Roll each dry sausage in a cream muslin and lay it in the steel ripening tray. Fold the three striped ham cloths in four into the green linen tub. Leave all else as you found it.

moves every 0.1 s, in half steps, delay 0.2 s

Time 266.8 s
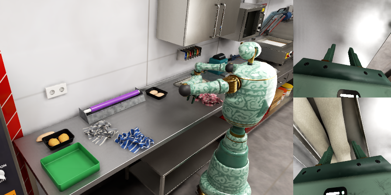C529 R633771823488597520550523416059e705710782 L604759705488598513566518427042e578695634

hold
hold
R502498498500500500496
hold
R500498500500500500497
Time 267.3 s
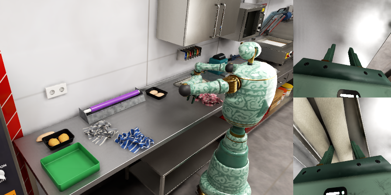C529 R633771823488597520550523416055e705710782 L604759705488598513566518427042e578695634

hold
R500498500
hold
R502500498500500500496
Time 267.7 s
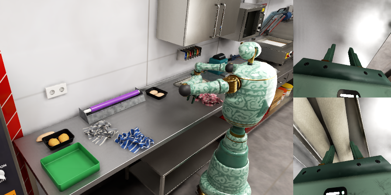C529 R633771823488597520550523416048e705710782 L604759705488598513566518427042e578695634

hold
R500500498500500500496
R500498500
R500500500500500500496
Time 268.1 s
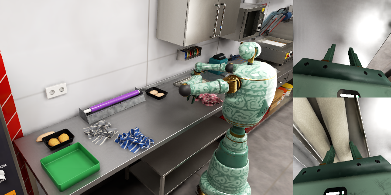C529 R633771823488597520550523416044e705710782 L604759705488598513566518427042e578695634

hold
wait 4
R502494500502498500500
R502488500504496503500
R502486500505496503506
